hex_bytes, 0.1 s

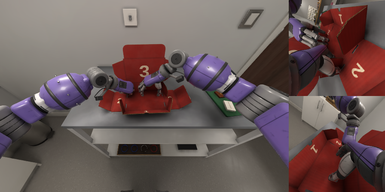R 34 383 362, -1 100 1, -100 -1 3, 72, tips 16 5 125, 21 90 125, 3 94 126, -13 92 121. L -103 422 408, -8 85 52, -100 -9 -1, 0, tips 15 -40 124, 21 -53 125, 4 -50 123, -11 -47 118. Base. Head 0 48. Camera 443, 0 74 67, 100 0 0

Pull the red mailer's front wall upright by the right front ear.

84279E7367F47EE7E96F97F58497FF8007BD7FE8077D47F98007C7800800800800800800800FFF800800800800800800800800800800800800800800800800800
